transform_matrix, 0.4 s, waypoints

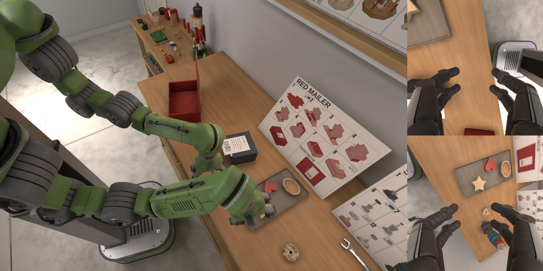R 564 -332 220, 32 -1 -95, 94 -7 32, 60, tips 19 -38 146, 18 38 147, -18 37 147, -18 -37 147. L 482 -137 113, 0 0 -100, -100 2 0, 58, tips 19 37 147, 18 -37 147, -18 -37 147, -18 37 147. Base. Camera 403 -466 870, 11 55 -82, 97 -25 -4
right matrix: 0.066 0.945 0.322 0.564 0.998 -0.066 -0.009 -0.332 0.013 0.321 -0.947 0.220; gripper: 0.060; thumb: 0.019 -0.038 0.146; index: 0.018 0.038 0.147; middle: -0.018 0.037 0.147; ring: -0.018 -0.037 0.147
left matrix: -0.022 -1.000 -0.004 0.482 -1.000 0.022 0.000 -0.137 0.000 0.004 -1.000 0.113; gripper: 0.058; thumb: 0.019 0.037 0.147; index: 0.018 -0.037 0.147; middle: -0.018 -0.037 0.147; ring: -0.018 0.037 0.147
base: 0.000 0.000 0.000

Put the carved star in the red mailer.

right matrix: 0.065 0.944 0.324 0.564 0.998 -0.065 -0.012 -0.332 0.010 0.324 -0.946 0.220; thumb: 0.019 -0.038 0.147; index: 0.018 0.038 0.146; middle: -0.018 0.038 0.147; ring: -0.018 -0.038 0.147
left matrix: -0.023 -1.000 -0.002 0.482 -1.000 0.023 -0.005 -0.136 0.005 0.002 -1.000 0.113; gripper: 0.057
base: 0.038 -0.105 0.076
